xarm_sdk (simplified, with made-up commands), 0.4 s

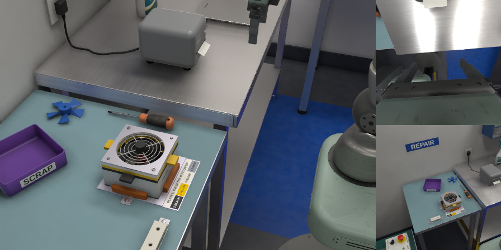R 364 -198 995, 0 0 -100, 0 -100 0, 110. Base. Camera 190 894 1586, 24 -72 -65, -95 -32 0
arm.set_servo_cartesian([364.1, -197.8, 994.9, 180.0, 0.0, 0.0])
arm.set_gripper_position(850)
base.move(0.0, 0.0, 0.0)

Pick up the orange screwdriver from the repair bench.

arm.set_servo_cartesian([374.7, -183.5, 990.5, 180.0, -0.8, 0.0])
arm.set_gripper_position(541)
base.move(-0.4, 0.0, 0.0)
